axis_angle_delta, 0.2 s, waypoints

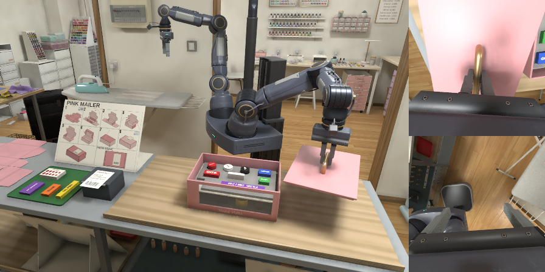R 343 -342 434, 0 0 -100, 0 -100 0, 110. L -33 662 191, 0 1 -100, 72 -70 -1, 13. Base. Camera 600 1376 655, -25 -88 -40, -96 27 0

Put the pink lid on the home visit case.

right position: 0.1 0.0 0.0; rotation: 0.99 0.10 -0.08 0.1
left position: 3.3 -1.5 0.7; rotation: -0.02 0.00 -1.00 8.9; gripper: 0.0
base: 0.0 0.0 0.0
